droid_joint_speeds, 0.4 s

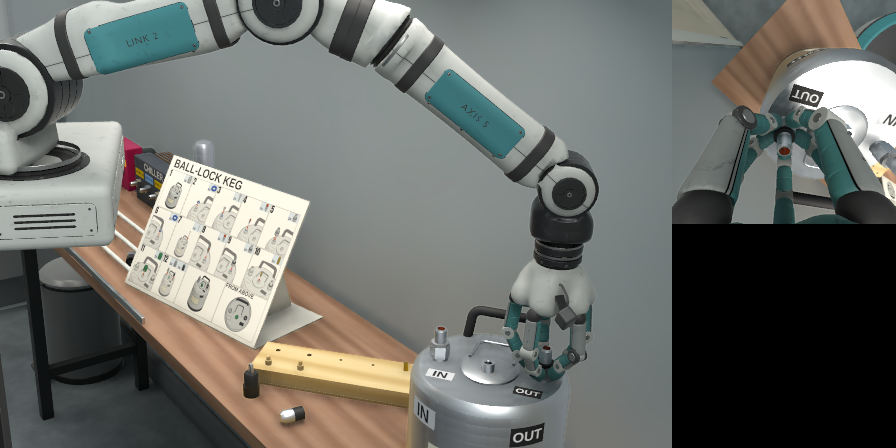R joints 17 64 63 0 53 -128, 715 -201 256, 0 0 -100, -36 93 0, 19, tips 0 -17 145, 16 -6 146, 10 15 145, -10 15 145, -16 -6 145. Torso joints 872. Base. Camera 252 -1190 859, 17 92 -36, 99 -17 2

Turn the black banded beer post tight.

[0.00, -0.01, 0.02, 0.00, -0.02, 1.92, 0.97, 0.000, 0.008, -0.008, -0.008, 0.004, -0.013, -0.005, -0.008, -0.010, 0.005, -0.008, -0.010, 0.008, 0.004, -0.010, 0.000, 0.000, 0.000, 0.000]
